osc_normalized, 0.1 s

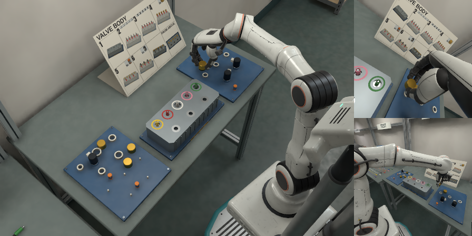R 657 -103 116, 2 2 -100, 98 19 2, 24, tips 21 42 176, 34 87 178, 8 87 178, -14 60 80, -31 59 72. Base. Camera -111 679 1224, 45 -38 -81, -64 -77 0

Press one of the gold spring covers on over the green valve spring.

[-0.078, 0.114, 0.032, 0.018, -0.004, 0.008, 0.86, 0.000, 0.000, 0.000, 0.000, 0.000, 0.000, 0.000, 0.000, 0.000, 0.000, 0.000, 0.000, 0.000, 0.000, 0.000, 0.000, 0.000, 0.000]
